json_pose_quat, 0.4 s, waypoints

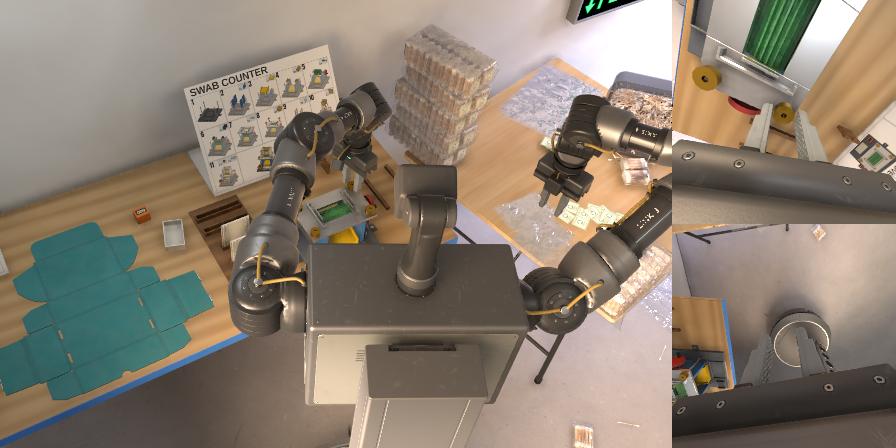R 410 -370 312, 0 0 -100, -70 -71 0, 29. L 639 48 135, 0 0 -100, 74 67 0, 28. Base. Camera -680 213 1557, 64 -6 -77, -4 -100 5
{"right": {"position": [0.410, -0.370, 0.312], "rotation": [0.002, 0.925, -0.381, 0.002], "gripper": 0.029}, "left": {"position": [0.639, 0.048, 0.135], "rotation": [0.000, -0.404, -0.915, -0.002], "gripper": 0.028}, "base": [0.000, 0.000, 0.000]}

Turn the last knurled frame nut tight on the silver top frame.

{"left": {"position": [0.640, 0.048, 0.127], "rotation": [0.001, -0.032, -0.999, -0.002]}}
